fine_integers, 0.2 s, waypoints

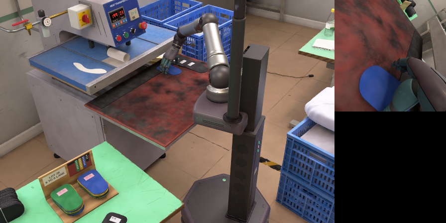R 515 -333 159, 15 -1 -99, 14 99 1, 96, tips 15 -18 120, 21 112 121, 4 111 123, -13 112 118, -27 106 101. Base. Camera -477 1481 1296, 41 -71 -58, -88 -47 -5
51474,-33294,15925,2114,29811,47,9600,1548,-1843,12002,2125,11166,12122,388,11136,12258,-1252,11214,11850,-2723,10577,10125,0,0,0

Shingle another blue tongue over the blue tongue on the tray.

51161,-32839,17554,2114,29811,41,9600,1555,-1807,12019,2117,11195,12105,394,11165,12251,-1246,11241,11839,-2822,10906,9871,59,-32,7
